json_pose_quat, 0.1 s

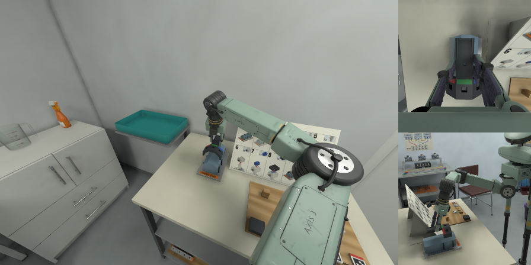R 801 158 956, 33 0 -94, 0 -100 0, 37. Base. Camera 239 33 1360, 79 31 -53, 37 -93 0
{"arm": {"position": [0.801, 0.158, 0.956], "rotation": [0.001, -0.986, -0.001, -0.166], "gripper": 0.037}, "base": [0.000, 0.000, 0.000]}

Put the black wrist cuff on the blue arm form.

{"arm": {"position": [0.801, 0.158, 0.955], "gripper": 0.028}}
